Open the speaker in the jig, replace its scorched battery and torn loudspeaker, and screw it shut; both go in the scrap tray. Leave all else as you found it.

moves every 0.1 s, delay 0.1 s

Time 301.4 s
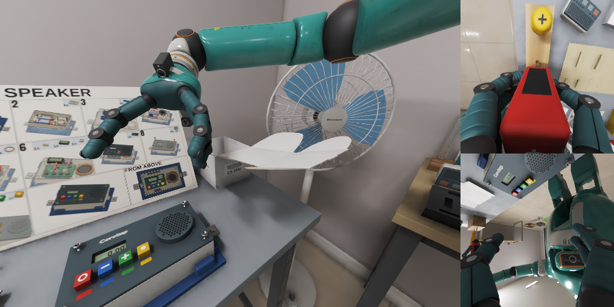C522 R475517289494558419600501493111t500435646i512564647m488564647e554475336 L361510203500600500446500584035t500526645i512474646m488473647e399453140 E454522

L529486519499531500500
L533497522499536500500
L535500523500539500500
R500500500 L535500522500539500500
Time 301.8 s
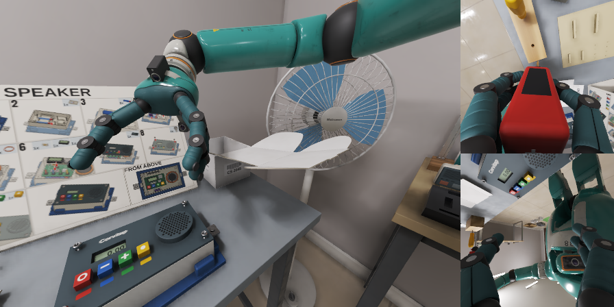C522 R475518286493558419600500492111t500435646i512564647m488564647e554476336 L372503211500600500485500599035t500526645i512474646m488473647e399450142 E454522

L535499523500539500500
L535499523500538499500
L535499523500538499500e495499518
L535499522500538500500
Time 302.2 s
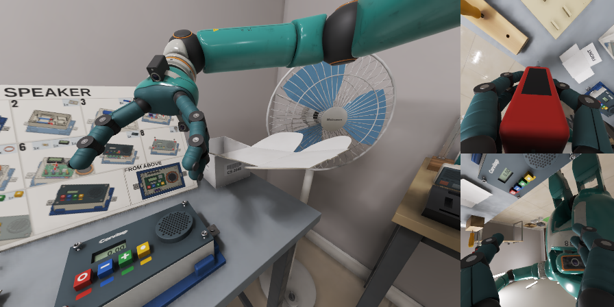C522 R475518286493558419600501492111t500435646i512564647m488564647e554476336 L387503221500600500542500591035t500526645i512474646m488473647e397451147 E454522

L535499523500539500500
L534500522500538500500
L534499523500538500500
L534499523500538500500
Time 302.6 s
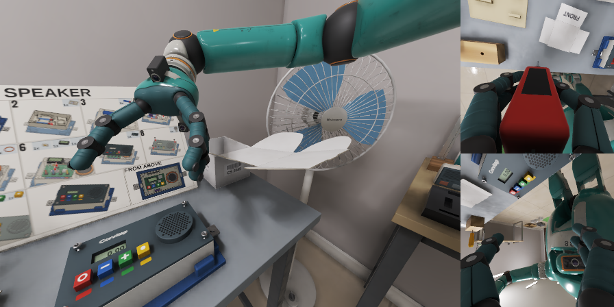C522 R475518286493558419600501492111t500435646i512564647m488564647e554476336 L402503230500600499585500553035t500526645i512474646m488473647e395452157 E454522

L535499523499538500500e497502532
L535499522499539500500e499500533
L535499522500538499500e501501534
L535499522500538499500e502503536
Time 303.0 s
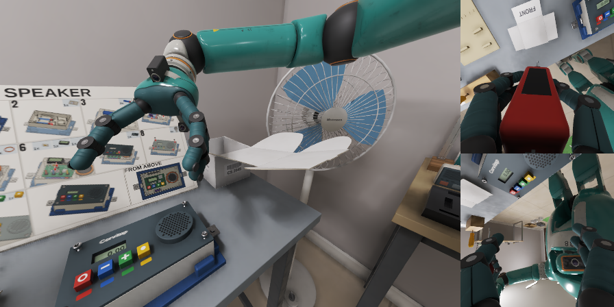C522 R475518286493558419600501492111t500435646i512564647m488564647e554476336 L417503240499600498600501499035t500526645i512474646m488473647e394453171 E454522

L534499523500538500500e504503537
L535499523500539500500e506503539
L535498523500538500500e508502538
L534500522500538500500e510503538
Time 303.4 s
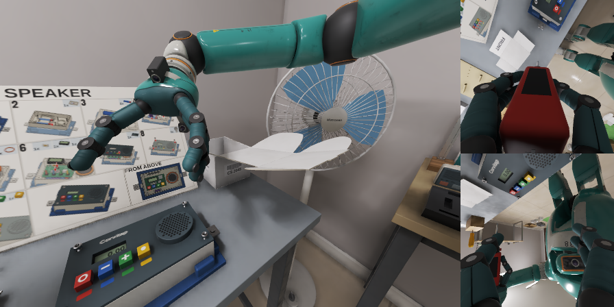C522 R475518286493558419600501492111t500435646i512564647m488564647e554476336 L432503250499600498583500445035t500526645i512474646m488473647e395454187 E454522

L535499522501539500500
L535499522501538500500
L535499522500538501500
L532500521500536501500
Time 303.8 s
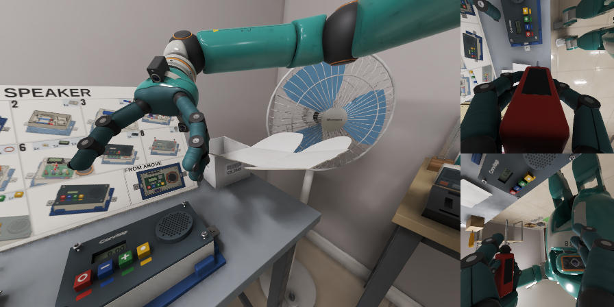C522 R475518286493558419600501492111t500435646i512564647m488564647e554476336 L446503260498600499540500408035t500526645i512474646m488473647e400456203 E454522

L527502518500533500500
L519507512500524500500
L510514506501511500500
L504514502
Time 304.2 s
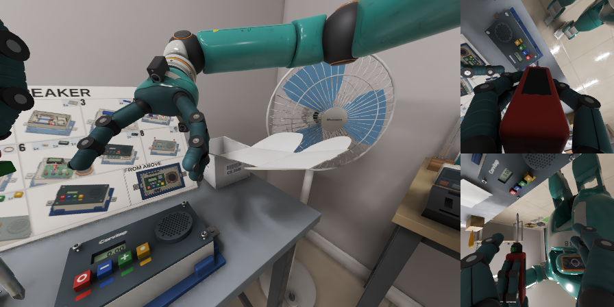C522 R475518286493558419600501492111t500435646i512564647m488564647e553476336 L458505267497600500495499400035t500526645i512474646m488473647e407458216 E454522

L501507500
hold
hold
R502500493
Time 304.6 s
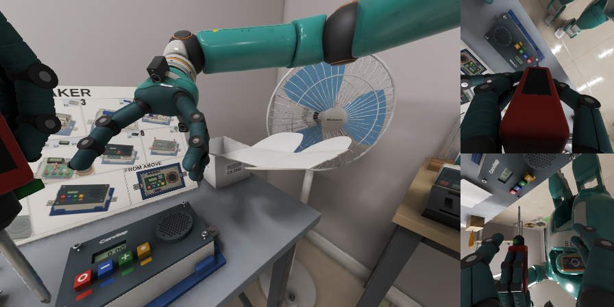C522 R475518286493558419600501492111t500435646i512564647m488564647e554476336 L459509268497600501492500400035t500526645i512474646m488473647e407460217 E454522

R504499485
R506498480
R506498479 L500499500
R504499483
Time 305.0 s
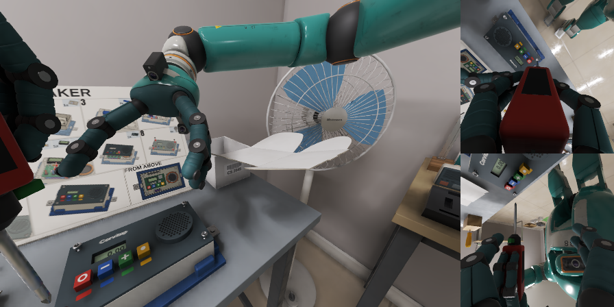C522 R476518281494558419600501492111t500435646i512564647m488564647e555476336 L459509268498600501492500400035t500526645i512474646m488473647e407460216 E454522

R501500487
R500500489
R499500490
R499500494 L500499500500500500500
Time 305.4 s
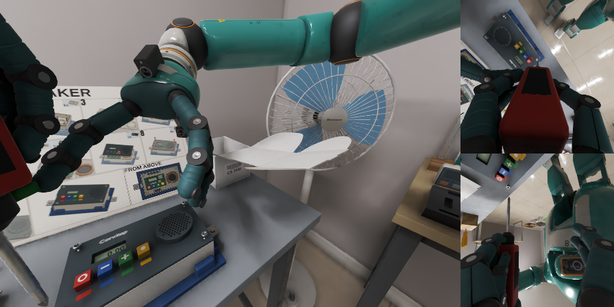C522 R477517274493558419600501492111t500435646i512564647m488564647e555476336 L459509268498600500492500400035t500526645i512474646m488473647e407460216 E454522

hold
R500500505
R500500512 Lt500464482m500532487
R499500519
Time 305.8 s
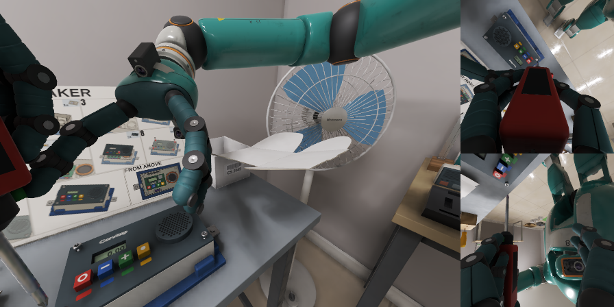C522 R477517274493558419600501492111t500435646i512564647m488564647e555476336 L459509268498600500492500400035t500526645i512474646m488473647e407460216 E454522

R498500522
R499500519
R500500514
R500500508
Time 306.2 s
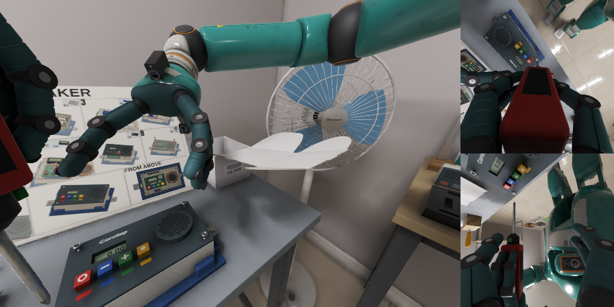C522 R476518282493558418600501492111t500435646i512564647m488564647e555476336 L459509268498600500492500400035t500526645i512474646m488473647e407460216 E454522

hold
hold
hold
R500500508 L500504500
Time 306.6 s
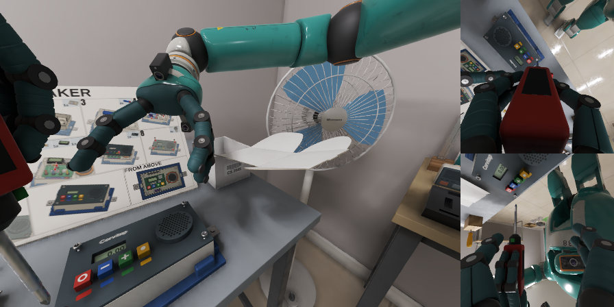C522 R476518284493558419600501492111t500435646i512564647m488564647e555476336 L459509268498600500492500400035t500526645i512474646m488473647e407460216 E454522

R501498518e501495500 L500509500501500500500
R503490528 L499512500
R504479532 L499510500501500500500
R506468529 L499508500501500500500
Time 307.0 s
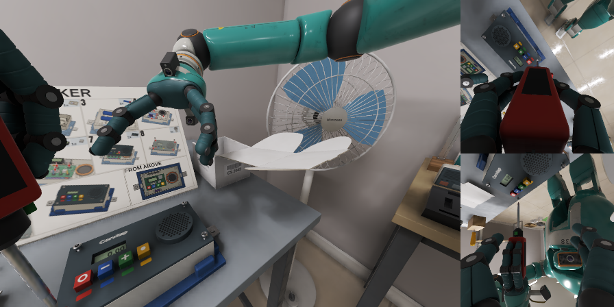C522 R477515293493558419600500492111t500435646i512564647m488564647e556474336 L459513268498600501492501400035t500526645i512474646m488473647e407462216 E454522

R509462526 L500506500
R515474535 L500506500
R521491547 L500506499
R524500554499500500500 L500508500
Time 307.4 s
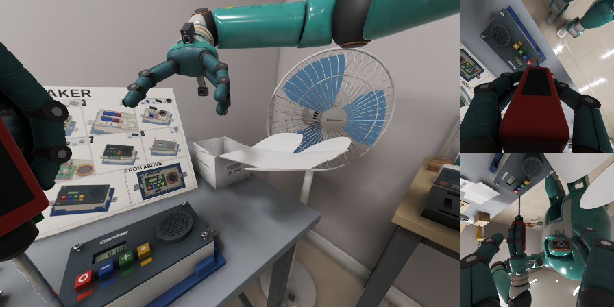C522 R482503308493558419600500492111t500435646i512564647m488564647e558469336 L458515268498600503492502400035t500526645i512474646m488473647e406464216 E454522

R524501554 L500509500
R522501549
R519500542 Lt500463481i500531488m500531488
R514500532
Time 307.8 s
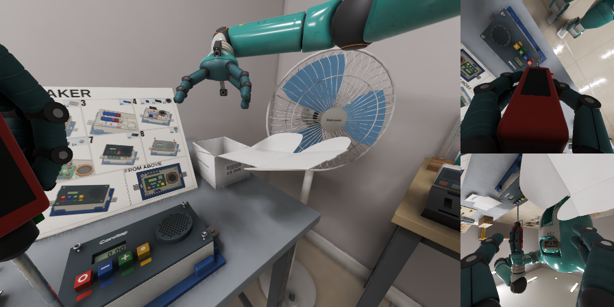C522 R491503329493557418600500492111t500435646i512564647m488564647e559470336 L458515268498600503492503400035t500526645i512474646m488473646e406464216 E454522

R509500521 L500509499
R504500510
hold
R499499501
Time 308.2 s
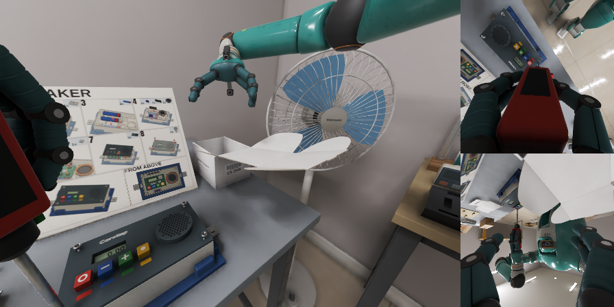C522 R495503337493557418600500492111t500435646i512564647m488564647e556470336 L458515268498600503492503400035t500525644i512473646m488473646e406464216 E454522

hold
L499509499
hold
hold
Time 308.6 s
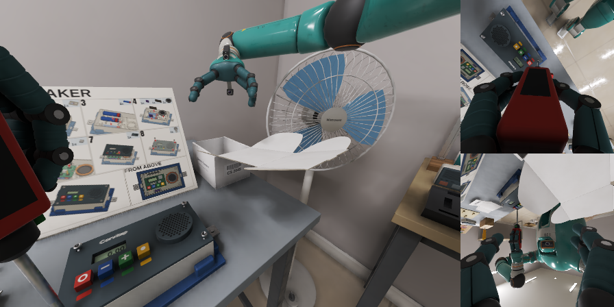C522 R495503337494557418600500492111t500435646i512564647m488564647e555470336 L458516268498600503492503400035t500525644i512473646m488473646e406465216 E454522

L500509499
hold
hold
hold
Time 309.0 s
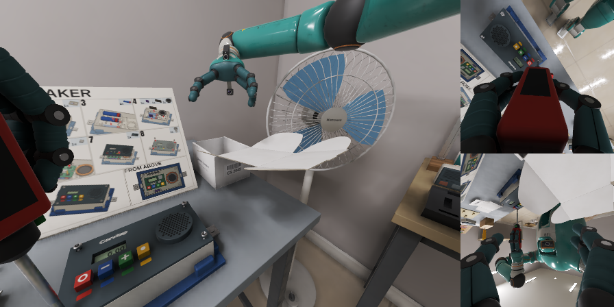C522 R495503337494557418600500492111t500435646i512564647m488564647e555470336 L458516268498600503492503400035t500525644i512473646m488473646e406465216 E454522

hold
L500509499
hold
hold
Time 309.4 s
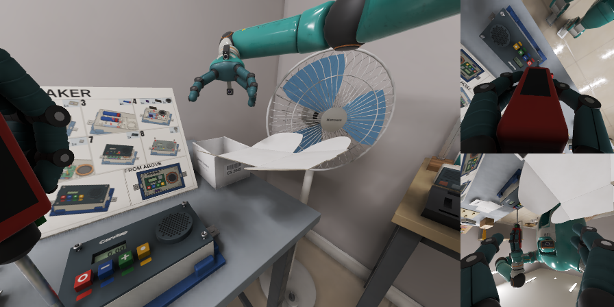C522 R495503337494557418600500492111t500435646i512564647m488564647e555470336 L459516268498600503492503400035t500525644i512473646m488473646e406465216 E454522

L499509500
hold
hold
L500509499
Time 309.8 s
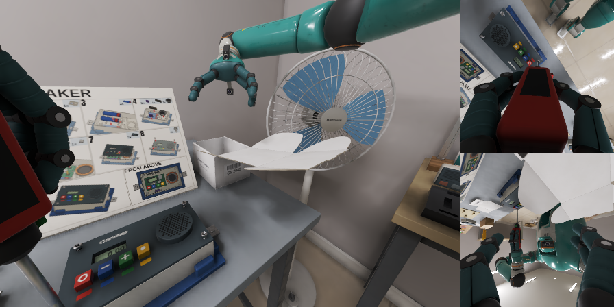C522 R495503337493557418600500492111t500435646i512564647m488564647e555470336 L458516268498600503492503400035t500525644i512473646m488473646e406465216 E454522

hold
hold
hold
hold
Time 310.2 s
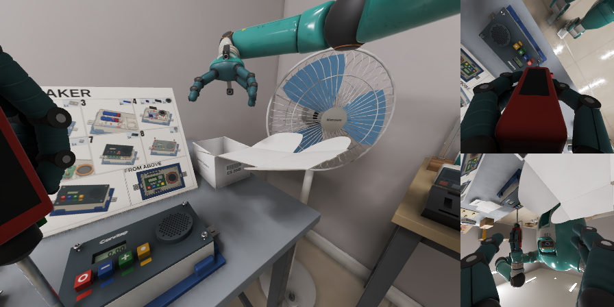C522 R495503337493557418600500492111t500435646i512564647m488564647e555470336 L458516268498600503494502400035t500525644i512473646m488474646e406465216 E454522

R499500501
hold
hold
hold
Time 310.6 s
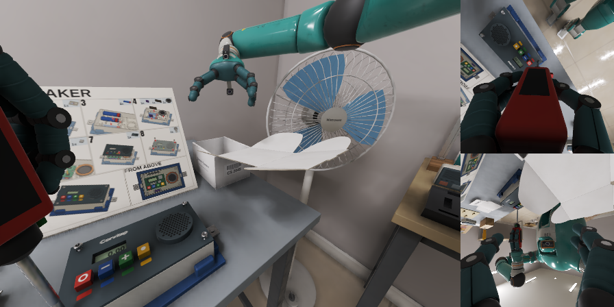C522 R495503337493557418600500492111t500435646i512564647m488564647e555470336 L459516268498600503494502400035t500525644i512473646m488473646e406465216 E454522

L499504499
L499500499
L500499499499501500500
L500499499500499500500
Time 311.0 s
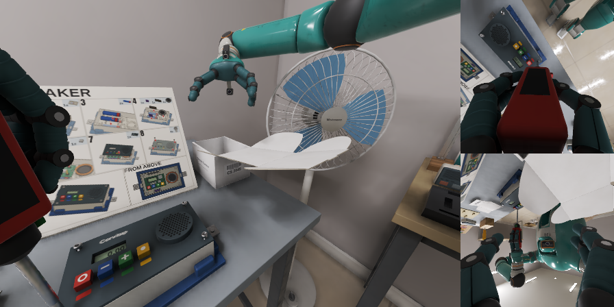C522 R495503337494557418600500492111t500435646i512564647m488564647e555470336 L458516268498600502494502400035t500525644i512473646m488473647e406465216 E454522

L500499499500496500500
L500498499500493500500
L500498500499491500500
L500497500499491500500
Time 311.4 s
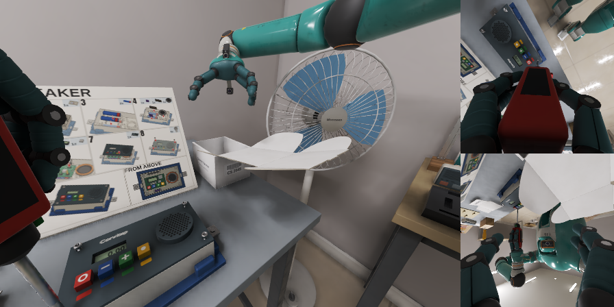C522 R495503337493558419600500492111t500435646i512564647m488564647e555470336 L459516268497600502502502400035t500525644i512473646m488473647e406464216 E454522

L501490500499494500500
L503483502
L516484511500502500500
L531490522500505500500
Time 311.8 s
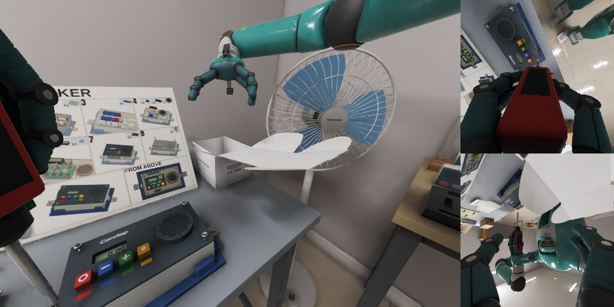C522 R495503337493558419600500492111t500435646i512564647m488564647e555470336 L460511269497600501509502400035t500525644i512473646m488473647e407462217 E454522

L542496530500507500500
L546499533500508500500
L545500532500508500500
L540500528500506500500
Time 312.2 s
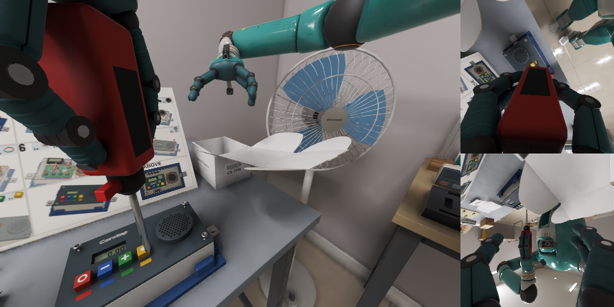C522 R495503337494558418600500492111t500435646i512564647m488564647e555470336 L477509281497600501499501400035t500525644i512473646m488473647e420459231 E454522

L529500520501504499500
L519500513501503499500
L509500507
hold
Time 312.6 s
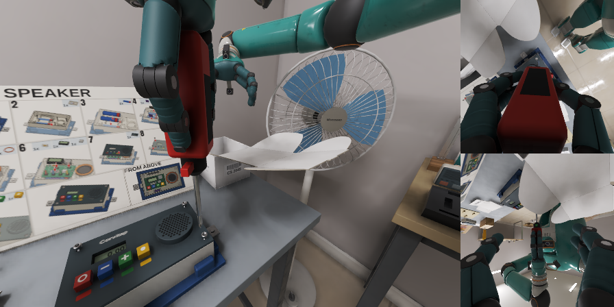C522 R495503337494558418600500492111t500435646i512564647m488564647e555470336 L489510289497600501493501400035t500525644i512473646m488473647e433459240 E454522

L500499500
hold
L500500500
L500504500
L500508500501501500500
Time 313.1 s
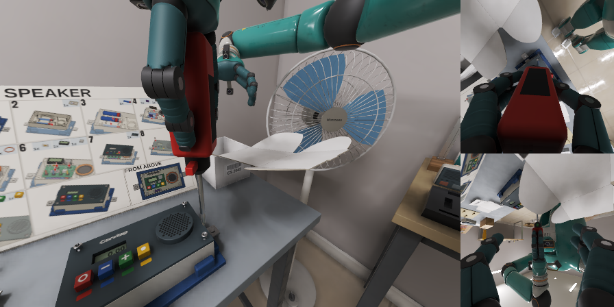C522 R495503337493558418600500492111t500435646i512564647m488564647e555470336 L489510290498600502493502400035t500525644i512473646m488473647e434459240 E454522

L500510500
L500509500
L500507500
L500505500
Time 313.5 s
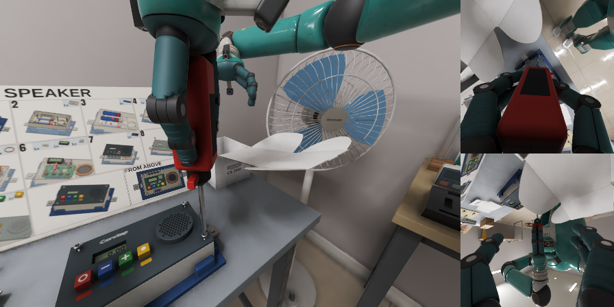C522 R495503337493557418600500492111t500435646i512564647m488564647e555470336 L489514290498600503492503400035t500525644i512473646m488473647e434461240 E454522

L500506500
L500507500
L500508500
L500509500
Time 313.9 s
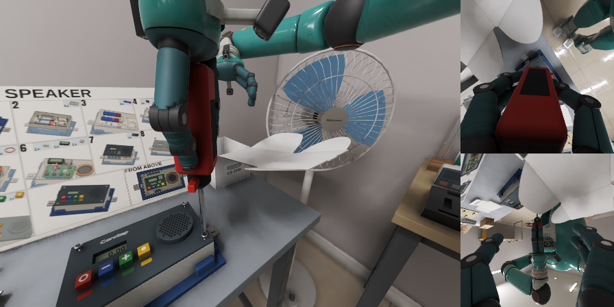C522 R495503337493558418600500492111t500435646i512564647m488564647e555470336 L489515290498600503492503400035t500525644i512473646m488473647e434462240 E454522

L500510500
hold
hold
hold
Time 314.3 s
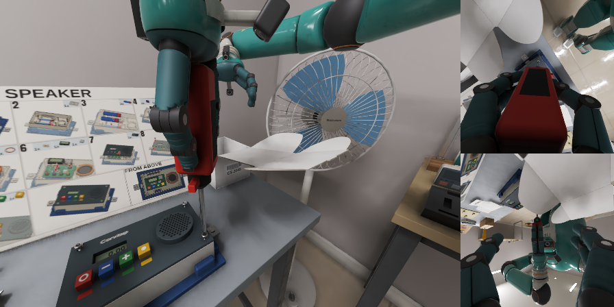C522 R495503337494557418600500492111t500435646i512564647m488564647e555470336 L489515290498600503492503400035t500525644i512473646m488473647e434462241 E454522

hold
hold
L500510499
hold
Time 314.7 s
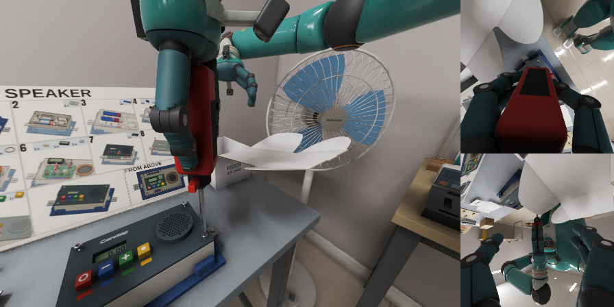C522 R495503337494557418600500492111t500435646i512564647m488564647e555470336 L489515290498600503492503400035t500525644i512473646m488473647e434462241 E454522

hold
hold
hold
L500510500
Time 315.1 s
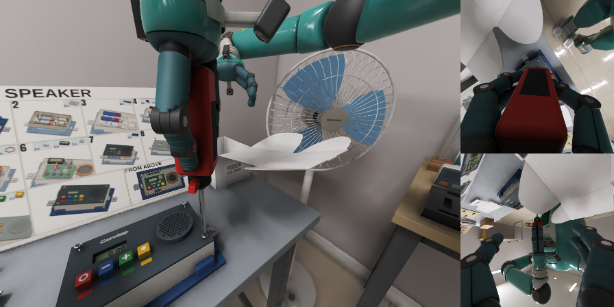C522 R495503337494557418600500492111t500435646i512564647m488564647e555470336 L489516290498600503492503400035t500525644i512473646m488473647e434462241 E454522

hold
hold
hold
hold
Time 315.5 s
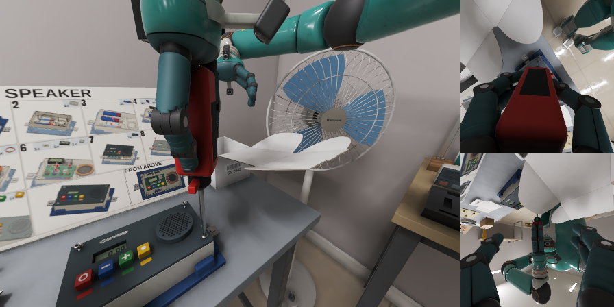C522 R495503337494557418600500492111t500435646i512564647m488564647e555470336 L489516290498600503492503400035t500525644i512473646m488473647e434462241 E454522

L500510499500500500500
hold
hold
L500510500
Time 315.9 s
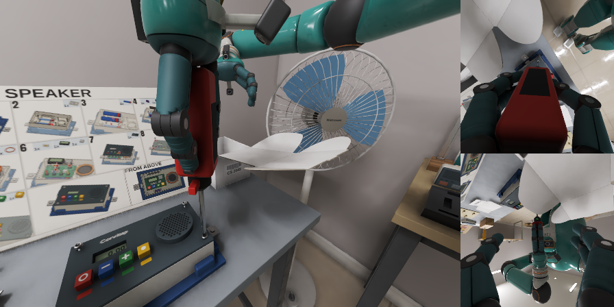C522 R495503337494558418600500492111t500435646i512564647m488564647e555470336 L489516290497600504492504400035t500525644i512473646m488473647e434462241 E454522

hold
hold
L500510500
hold
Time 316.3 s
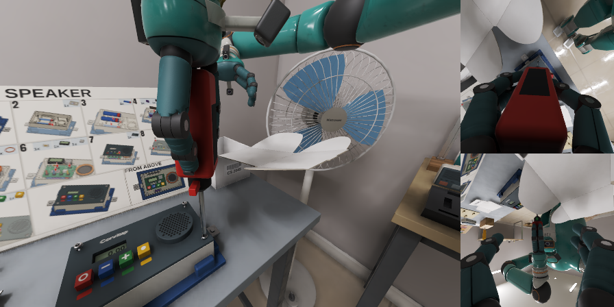C522 R495503337494558418600500492111t500435646i512564647m488564647e555470336 L489516290497600504492503400035t500525644i512473646m488473647e434462241 E454522

hold
hold
hold
hold
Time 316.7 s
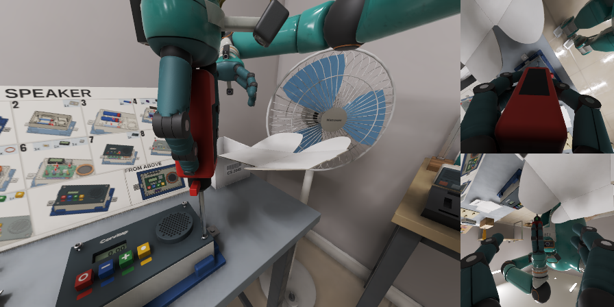C522 R495503337494558418600500492111t500435646i512564647m488564647e555470336 L489516290498600504494503400035t500525644i512473646m488474646e434463241 E454522

L500509500
hold
L500508500
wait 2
L500504500
L500500499
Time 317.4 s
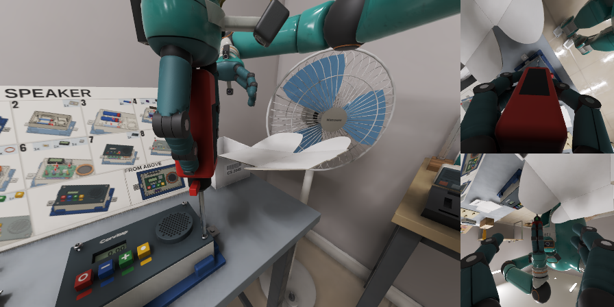C522 R495503337493558418600500492111t500435646i512564647m488564647e555470336 L489516290497600503493503400035t500525644i512473646m488474646e434462241 E454522

L500499500500500500500
L500499500500499500500
L500499500500496500500
L500499500500494500500
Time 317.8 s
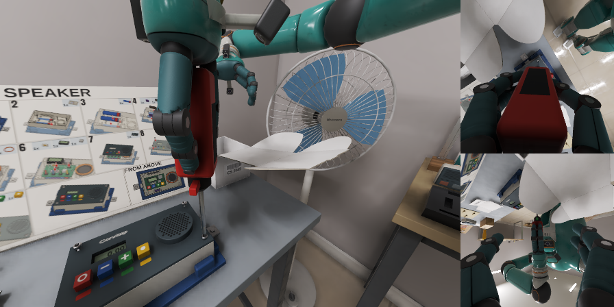C522 R495503337493558418600500492111t500435646i512564647m488564647e555470336 L489516290497600503496503400035t500525644i512473646m488473647e434462240 E454522

L500498500500492500500
L500497499500492500500
L500491500500495499500
L498485502
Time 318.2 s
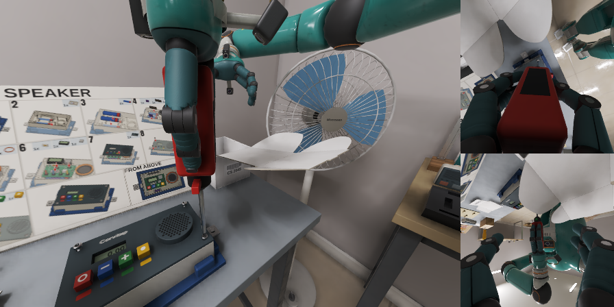C522 R495503337493558418600500492111t500435646i512564647m488564647e555470336 L489515290497600503507503400035t500525644i512473646m488473647e434461240 E454522

L490485513500503500500
L482489525500507500500
L478495532500508500500
L477499532500508500500
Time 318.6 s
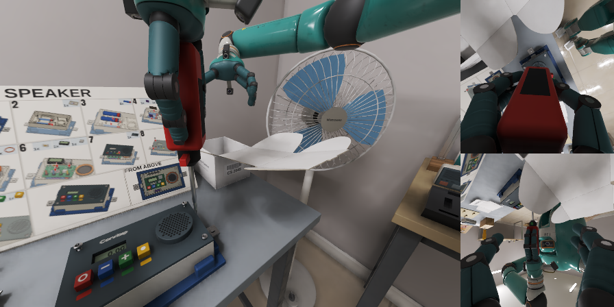C522 R495503337493558418600500492111t500435646i512564647m488564647e555470336 L484510297497600503501503400035t500525644i512473646m488473647e435459241 E454522

L482501526500507500500
L488500517500505500500
L494500508
hold
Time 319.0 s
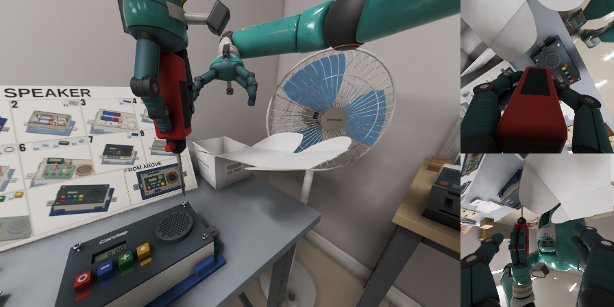C522 R495503337493558418600500492111t500435646i512564647m488564647e555470336 L477510307498600502492502400035t500525644i512473646m488473647e438459242 E454522

hold
L500499500
L500500500
L500503500
L500507500501500500500
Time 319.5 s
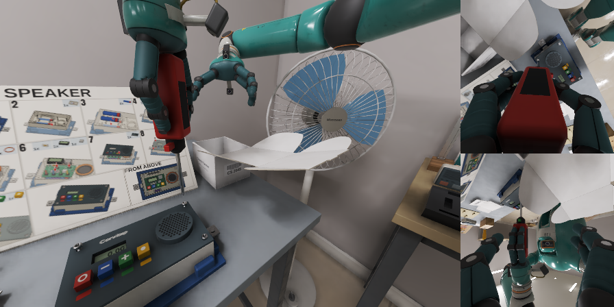C522 R495503337493558418600500492111t500435646i512564647m488564647e555470336 L477510307498600503492503400035t500525644i512473646m488473647e439459243 E454522

L500509500
L499508500
L499507500
L500506500
